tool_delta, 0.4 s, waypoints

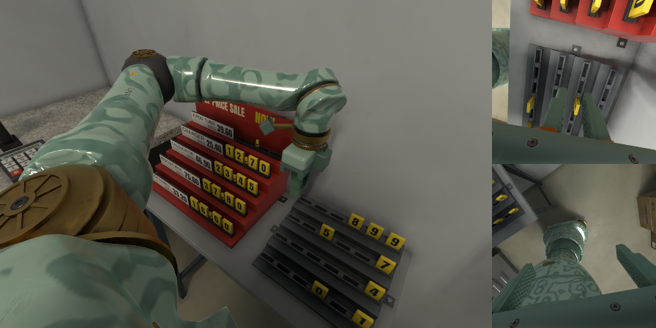R 286 126 -78, 0 100 0, 56 0 -83, 110. L 116 368 382, -1 100 1, 63 0 78, 22. Base. Head 56 38. Camera 554, 0 62 78, 100 0 0

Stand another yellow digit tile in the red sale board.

R500500500500500500500 L357437529500499500500 B500500500 E500500
